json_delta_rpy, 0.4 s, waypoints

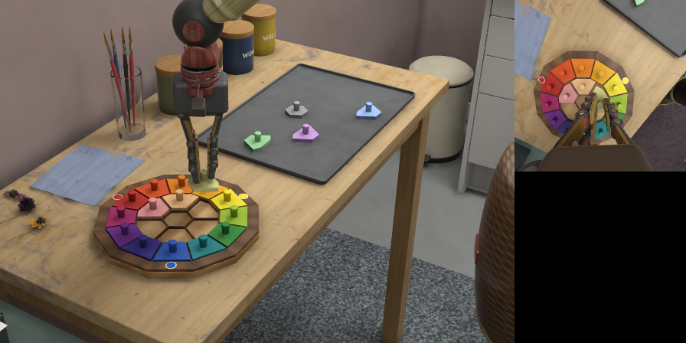R 698 50 957, 1 -1 -100, -96 -27 -1, 13. Base. Camera 339 1233 1721, 18 -83 -53, -98 -21 0

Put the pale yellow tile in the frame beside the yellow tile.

{"arm": {"position": {"x": 1.3, "y": 4.2, "z": -17.8}, "rotation": {"roll": 0.5, "pitch": 0.1, "yaw": -1.1}, "grip": 0.00}}
